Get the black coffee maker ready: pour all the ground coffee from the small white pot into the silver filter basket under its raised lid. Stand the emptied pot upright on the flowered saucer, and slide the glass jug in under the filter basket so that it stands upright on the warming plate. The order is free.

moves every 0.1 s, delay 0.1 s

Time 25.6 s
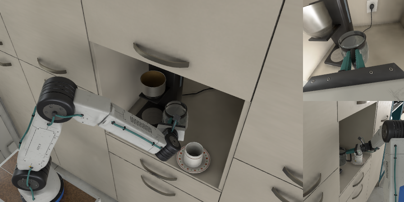C546 R524751468518538591598500481014

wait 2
R500499500501500500500
R496499503
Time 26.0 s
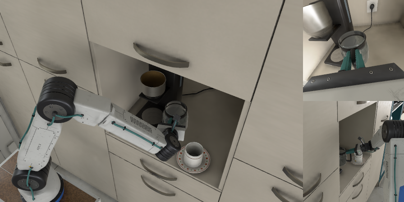C546 R525751468518538591598500481014

R490499507
R483499512
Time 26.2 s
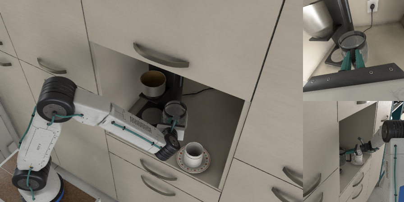C546 R523751469518538591598500480014

R478499516
R475499519
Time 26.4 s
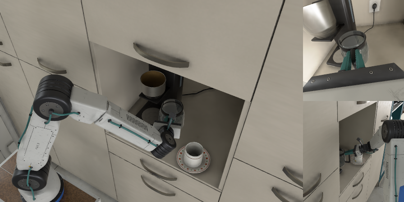C546 R520751471518538591598500480014

R474499519
R474499519
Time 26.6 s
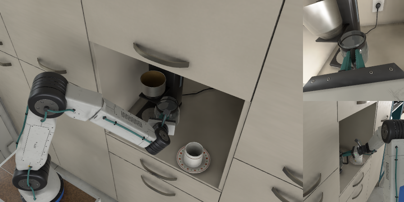C546 R515751476518538591598500480014

R474499519
R475500518
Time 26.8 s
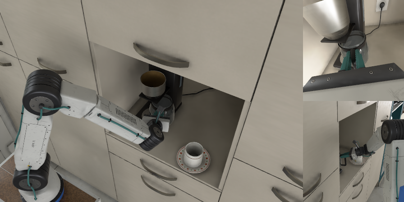C546 R508751481518538591598500480014

R476500517501499499500
R481502513
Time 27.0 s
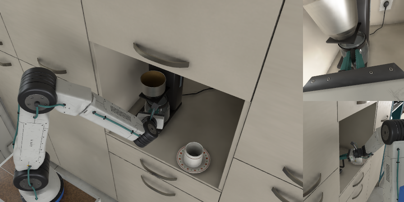C546 R503752485518538591598500480014

R490506507
R497506502500500500518
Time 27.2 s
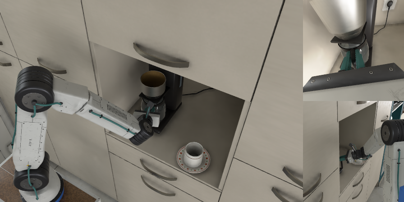C546 R499753488518538591598499481014

R500503500
hold
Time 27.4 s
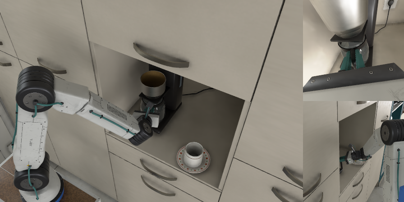C546 R499754488518538591598499481014

hold
hold
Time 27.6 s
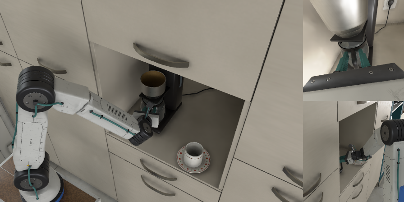C546 R499754488518538591598499481032

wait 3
R498500493
R496499484
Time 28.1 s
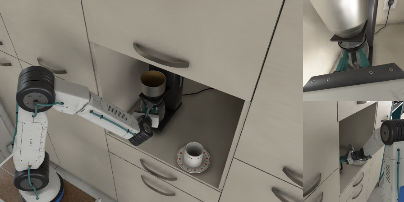C546 R499754488518538591598499481032

R495498476
R495498470500500500528
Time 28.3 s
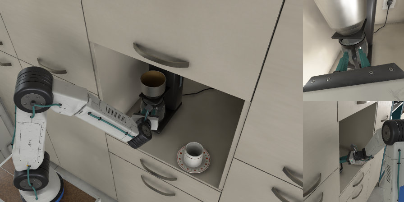C546 R498754483518538591598499481032

R494496465
R492494463500500500540
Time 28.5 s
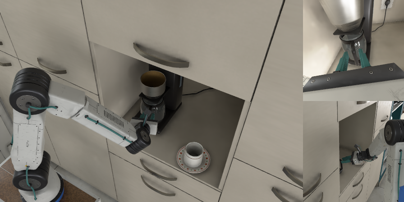C546 R496753476518537591598499481032

R493492464500500500540
R494492467500500500540
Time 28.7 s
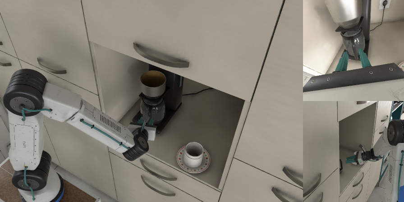C546 R495751468519537591598499480050

R495493474499500500540
R496495482499499500536
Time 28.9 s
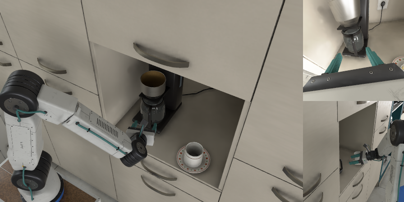C546 R493750461519537591598499480088

R498498492
hold
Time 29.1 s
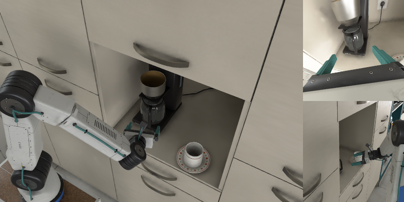C546 R493749457518538591598499481110

hold
hold
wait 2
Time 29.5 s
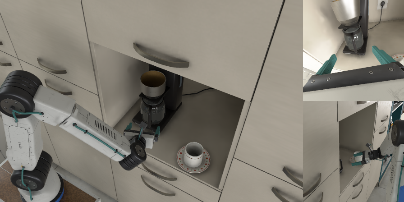C546 R493749457518538591598499481110

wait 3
R500499499
hold
R500500500
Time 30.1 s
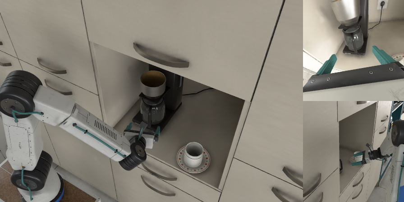C546 R493749457518538591598499481110

hold
hold
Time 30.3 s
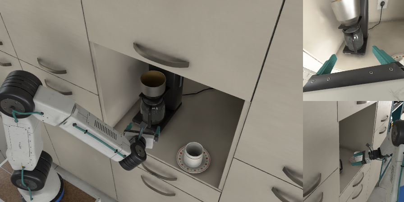C546 R493749457518538591598499481110

hold
hold
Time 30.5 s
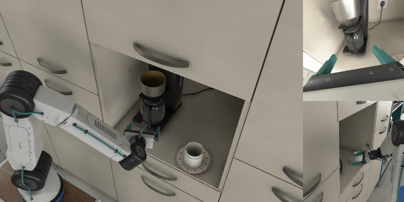C546 R493749457518538591598499481110

done
